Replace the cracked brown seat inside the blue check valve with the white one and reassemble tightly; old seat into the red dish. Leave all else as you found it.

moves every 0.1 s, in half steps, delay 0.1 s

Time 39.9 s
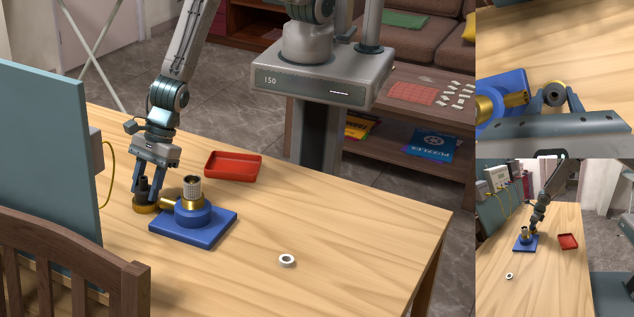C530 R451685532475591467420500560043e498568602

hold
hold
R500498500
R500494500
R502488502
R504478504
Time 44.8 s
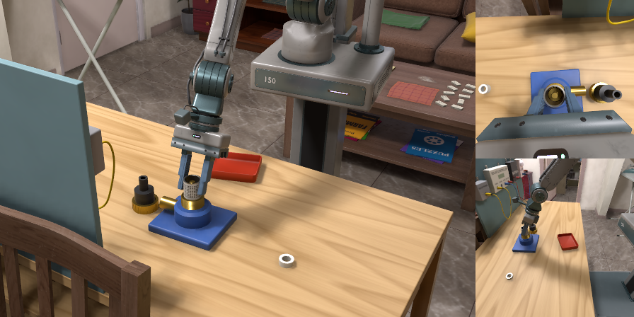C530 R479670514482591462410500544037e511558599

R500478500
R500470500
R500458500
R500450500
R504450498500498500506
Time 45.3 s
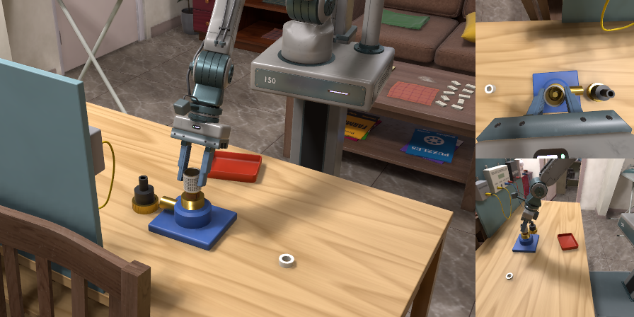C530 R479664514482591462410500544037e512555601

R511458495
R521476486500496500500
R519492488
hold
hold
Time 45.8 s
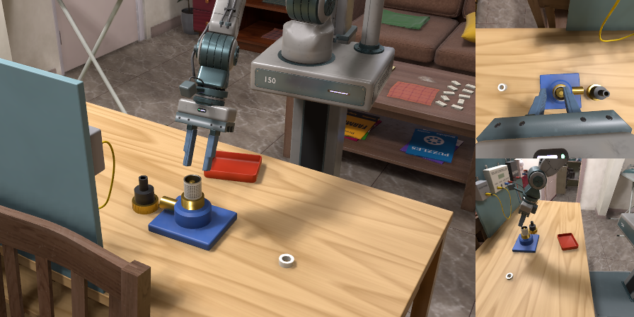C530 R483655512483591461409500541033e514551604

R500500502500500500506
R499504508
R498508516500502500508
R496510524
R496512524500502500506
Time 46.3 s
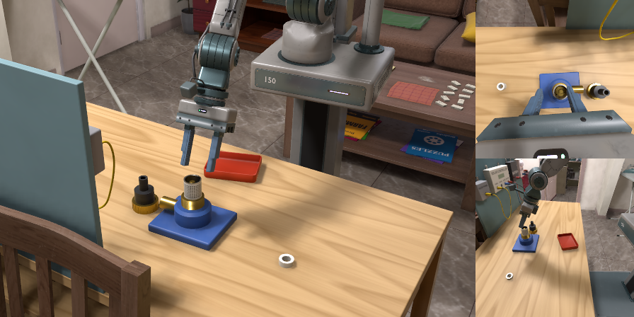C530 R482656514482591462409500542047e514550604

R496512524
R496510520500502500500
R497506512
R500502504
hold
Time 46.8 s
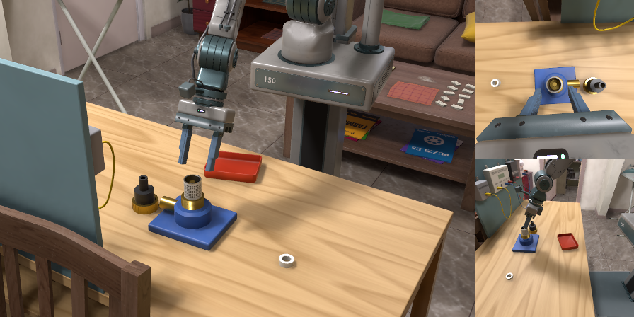C530 R481659519482591462410500543053e514549605

hold
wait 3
R498506498
R497514494
R495526487
R493536485
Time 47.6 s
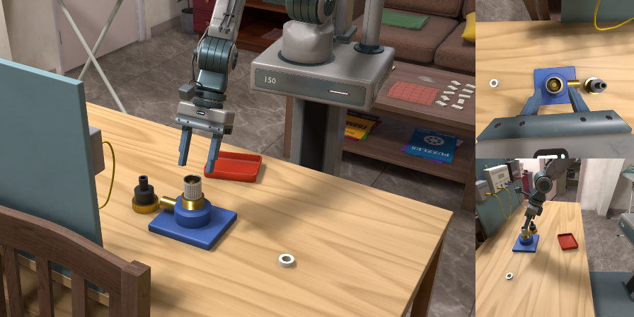C530 R481660519482591462410500543053e514550605

R494540483
R494538483
R495526487
R497516494
R498506498
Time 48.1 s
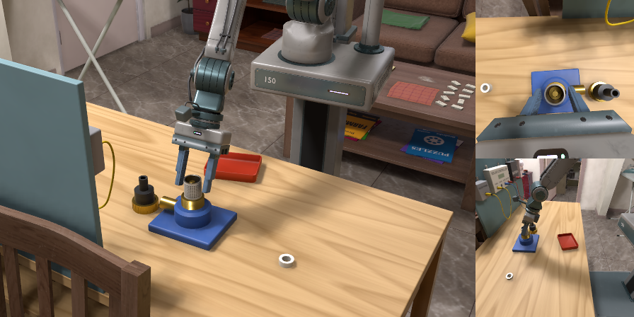C530 R479669515482591462410500543053e512557599

R498502500
hold
R500500500500500500480
hold
hold
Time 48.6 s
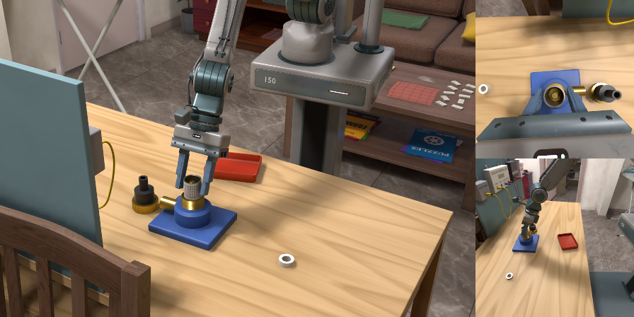C530 R479670514482591462410500543036e512558599

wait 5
R500494502
R500488502
R500478500
R500470500
R500458500
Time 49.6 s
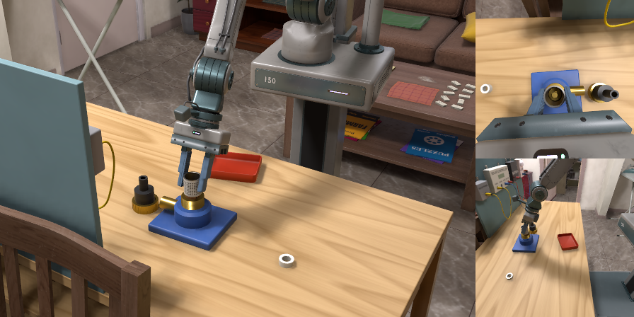C530 R479668514482591462410500543037e512557600

R502450500
R504450496
R509456493500498500500
R519476488500496500500
R534496481500492500500
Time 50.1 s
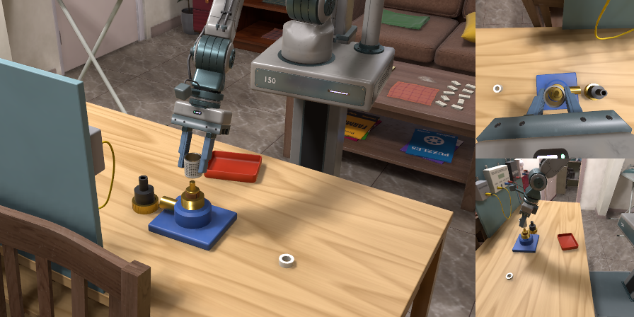C530 R480656514482591462410500543037e513551604

R549520471500490500500
R558538461500488500500
R566554458500488500500
R570562459500488500500
R564564462500488500500
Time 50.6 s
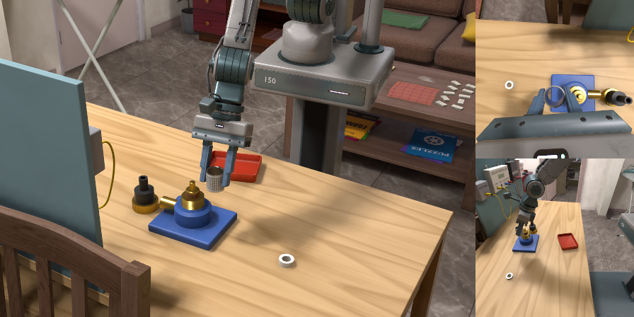C530 R493662506486591461406500534037e518556597

R551562469498488502500
R538562478498492500500
R528558485500496500500
R515554491500498500500
R504550498
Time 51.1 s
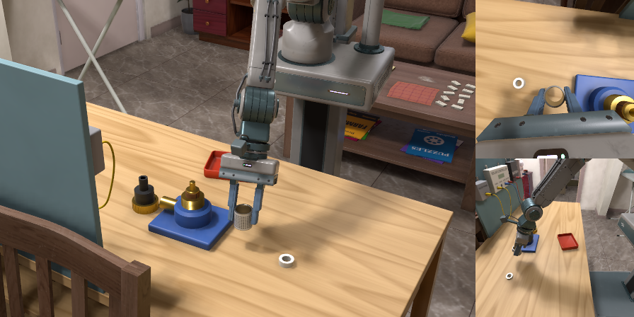C530 R506679498489591459404500526037e523567587

R500542500
R500534500
R500522500
R498514502
R498506502
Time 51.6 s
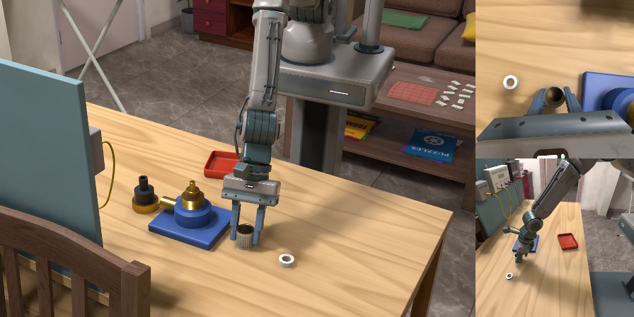C530 R507690497489591459403500526037e524574583

hold
hold
R500504502
R500502502500500500516
hold
R498500500
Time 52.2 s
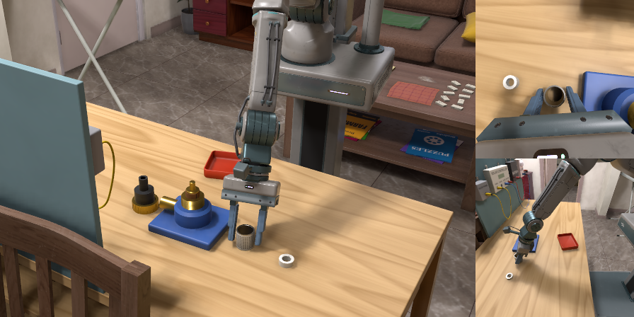C530 R507690498489590459403500526053e524575583

hold
hold
R500492502
R500484502
R502472502
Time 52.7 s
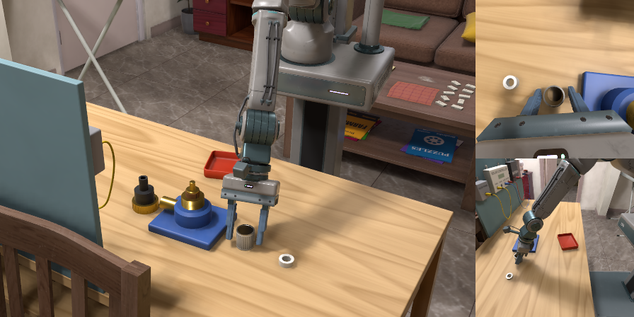C530 R507689498489590459403500526053e523574583

R502460502
R502446504
R500434504
R502428504
R502426504
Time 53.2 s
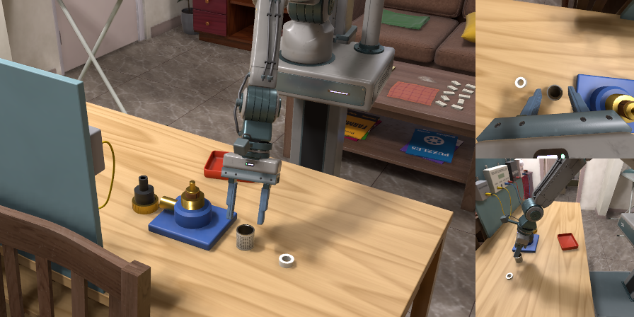C530 R507675498489590458403500526053e524566588

R499426506
R495430510502500500500e491462531
R482444516504504498500
R470460523504506498497
R455478534504508498500
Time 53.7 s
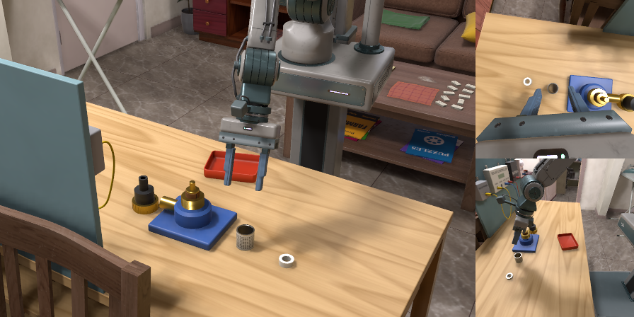C530 R505658501489591460404500528052e522555596

R442494543506512497500
R431508550506514497500
R427518551506516497496
R435518546506514499500
R448516537506510499500
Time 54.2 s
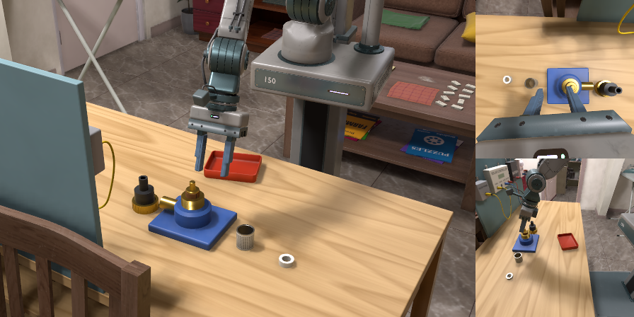C530 R488658513487593467408501539046e515552602

R465512525504506498500
R476506516502504500500
R489502507
hold
hold
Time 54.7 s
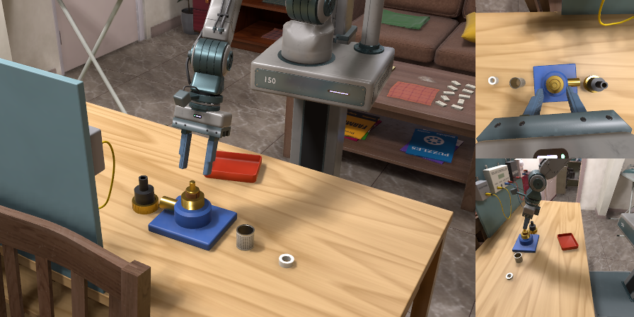C530 R481660518486594469410500543046e511553603

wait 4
R498506498
R498514496
R497526492
R495534487
R495538487
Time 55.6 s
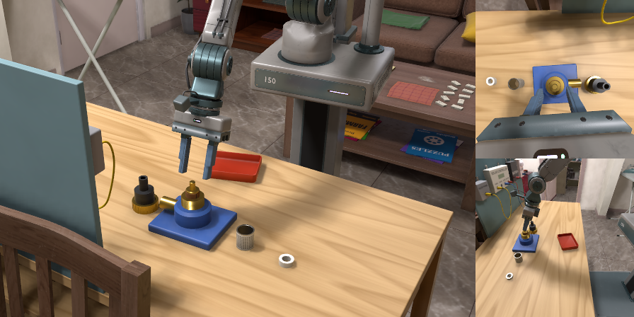C530 R480663517486594470410500543046e511555602

R495536487
R497528492
R499518494
R498506498
hold
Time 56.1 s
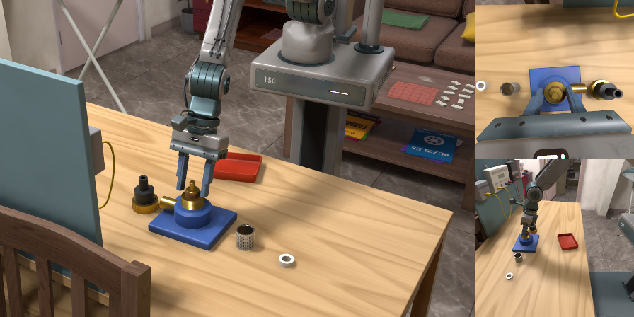C530 R479672515486594470410500543046e510561597

R500500500500502500460
R500500500500500500460
R500500500500500500463
hold
hold
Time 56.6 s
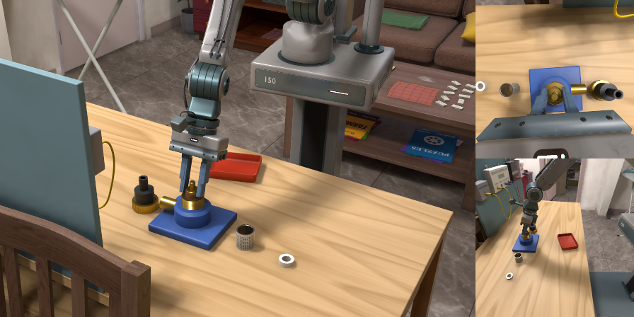C530 R479672515486594470410500543029e510561597

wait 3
R500496500
R500494500
R500490500
R500484500
R500480500
R500474500
R500468500
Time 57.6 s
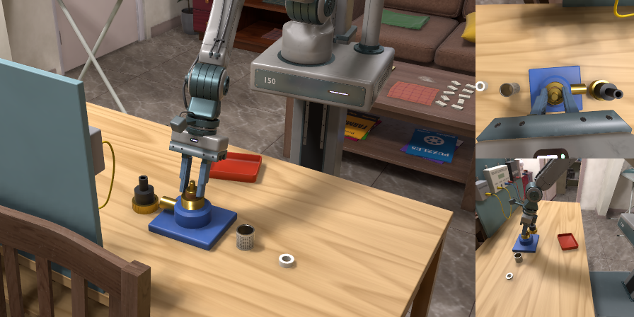C530 R479672515486595471410500543029e510561598

R500466500
R502468500
R503486506
R502498502
hold
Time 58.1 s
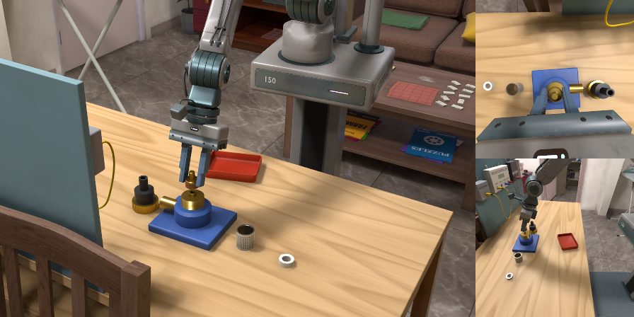C530 R479665514485594469410500543029e510558599

hold
R500500500
hold
R502498504
R505498513
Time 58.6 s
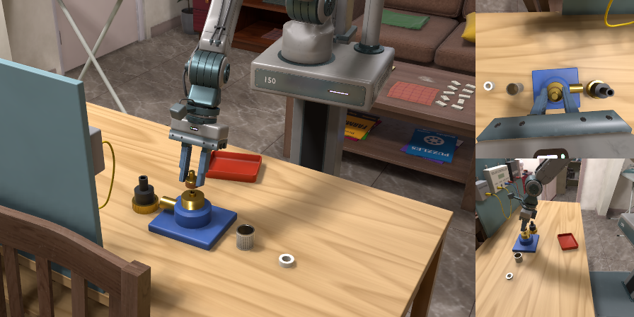C530 R479665514485594470410500543029e510558600

R509498527
R514502544
R522508562500502500500
R529514579
R535520594502504500500
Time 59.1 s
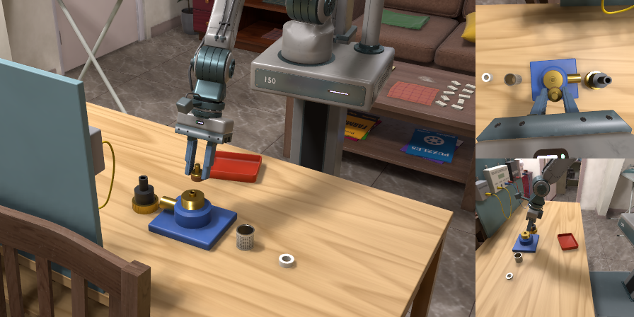C530 R482666523485594469410500544029e512552603

R539526600
R538528604500504500500
R536528604
R536526602502502498500
R535526596502502498500
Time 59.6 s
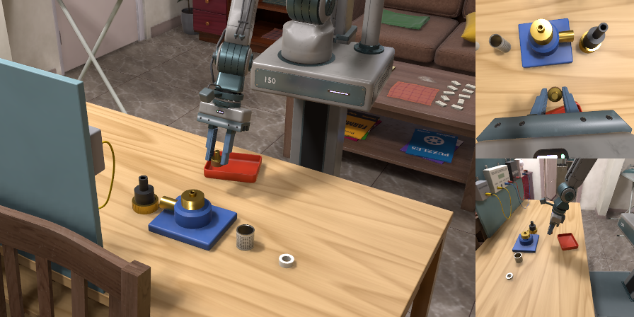C530 R492673550484594470411500546029e520542609

R530522583
R524518567500502500500
R518512546
R511508527
R505504513
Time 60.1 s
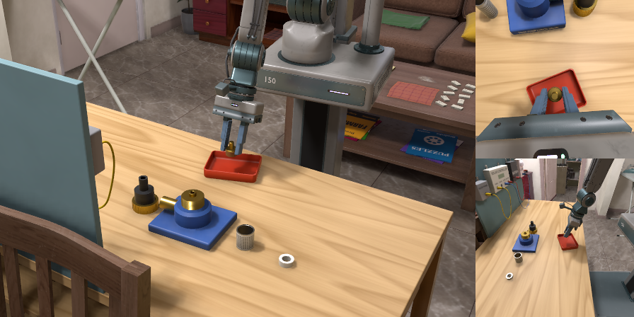C530 R500678570484594470412500548029e525539611

hold
hold
hold
R500504502
R500510502
R502520504
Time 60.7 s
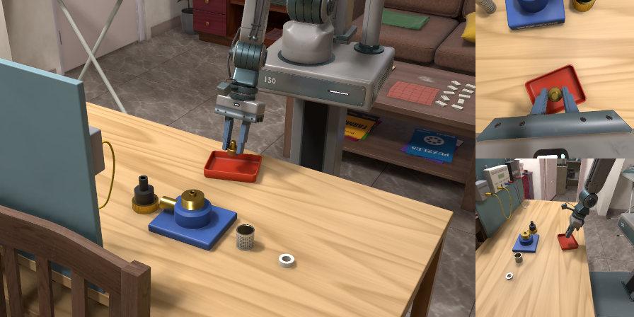C530 R500679572484594471412500548029e525540610

R502528504
R502532504
R502534502e507530465
R502532502e507528467
R502526500500502502500e502522476
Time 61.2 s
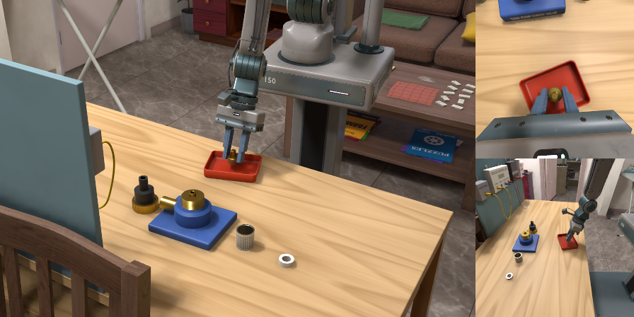C530 R501687573485594471412501548029e525546603

R500516500e499516486
R500510500500500500500e499510492
hold
hold
R500504502502500500516
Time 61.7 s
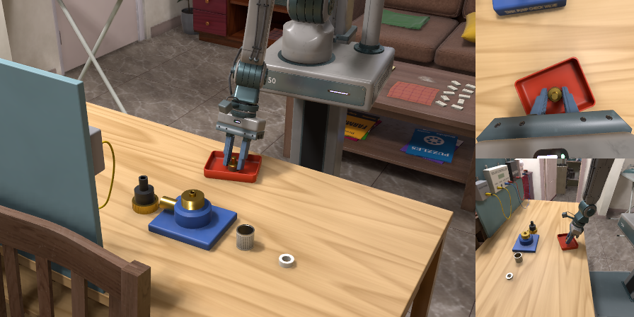C530 R501691573484594470412500548029e525549600

hold
hold
hold
R500498500
R502494500
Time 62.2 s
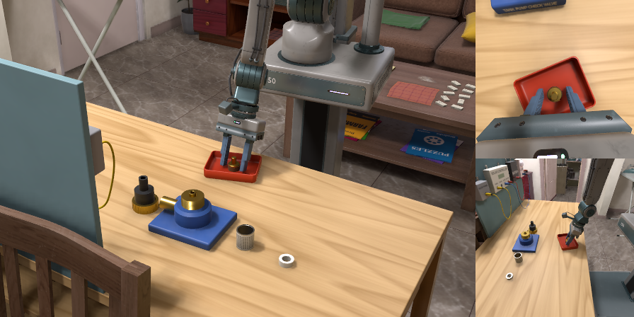C530 R501691573484594471412500548045e525550599

R502488502
R502476502
R502468502
R504460500
R505454494498498500500
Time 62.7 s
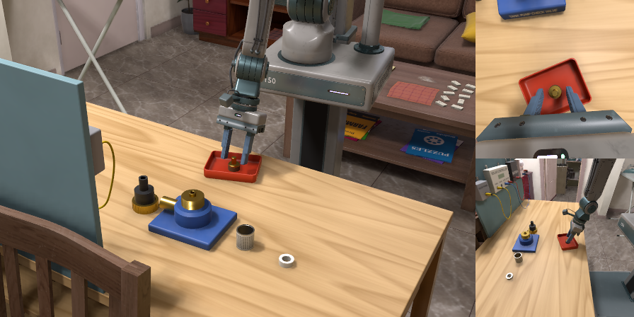C530 R501685574484594471412499548045e526545603

R510458479498496500500
R514466463498496500500
R520480440498492500500
R524490420498490500500
R525498406498490500500
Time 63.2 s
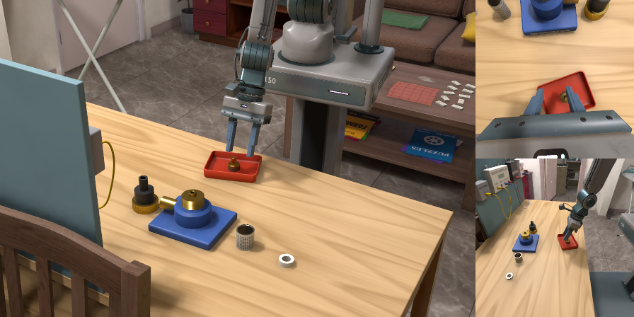C530 R505677563485594469410500544045e529539609

R530504396498488500500
R530506394496486500500
R530506392496486502500
R530504394496488502500
R532504395496488502500
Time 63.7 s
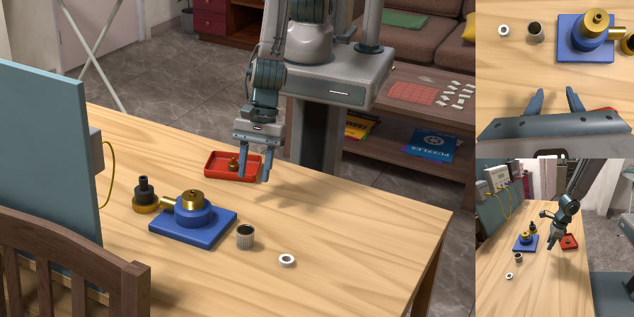C530 R513678535488593465406501533045e531546600

R530506394496488502500
R528506394496486502500
R530508394496486502500
R530510398496488502500
R529516406496490502500
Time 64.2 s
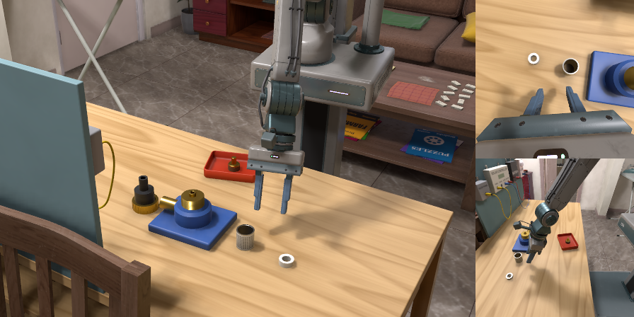C530 R521679507492592461402500522045e533559590

R524520416496490502500
R519520431496490500500
R515520447496494500500
R509516467496496502500
R508512481
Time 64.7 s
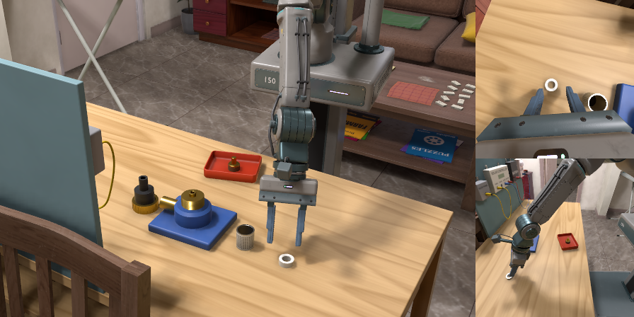C530 R527685488494591458401500514045e533574581

R501504492
R498502498
hold
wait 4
R500504498
R500510496
